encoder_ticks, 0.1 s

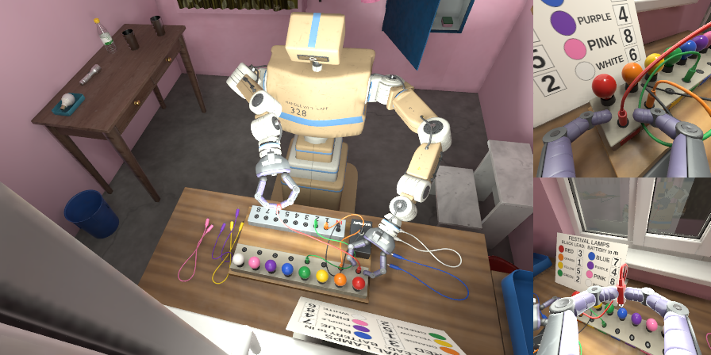R joints 136 -9 -127 45 -32 11 -121, 703 -2 332, 86 32 -40, 33 -94 -4, 5, tips 0 -12 129, 0 10 130. L joints 106 33 -117 62 -12 10 -167, 724 235 70, 74 -45 -50, -53 -85 -1, 27, tips 0 22 130, 0 -21 130. Torso joints 306. Base. Camera 1113 140 1048, -56 -22 -80, -24 97 -10
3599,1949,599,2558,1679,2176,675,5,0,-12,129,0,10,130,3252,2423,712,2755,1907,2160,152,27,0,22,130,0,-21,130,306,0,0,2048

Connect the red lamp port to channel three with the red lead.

3599,1949,599,2559,1679,2176,675,0,0,-5,125,0,-3,123,3305,2437,715,2783,1865,2169,166,27,0,22,130,0,-21,130,306,0,0,2048
